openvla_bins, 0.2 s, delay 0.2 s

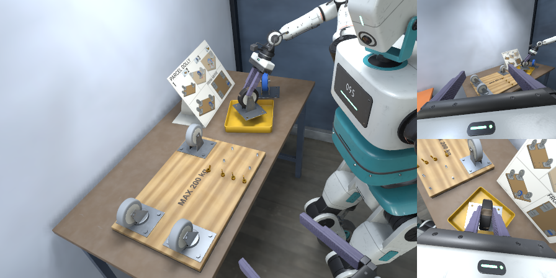R 179 -219 1409, -39 82 42, -37 -56 74, 30. L 119 181 528, -53 -43 73, 82 -47 32, 128. Base. Camera 919, -15 -75 -64

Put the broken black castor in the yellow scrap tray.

130 139 135 128 128 128 39 128 128 128 128 128 128 255 128 128 128
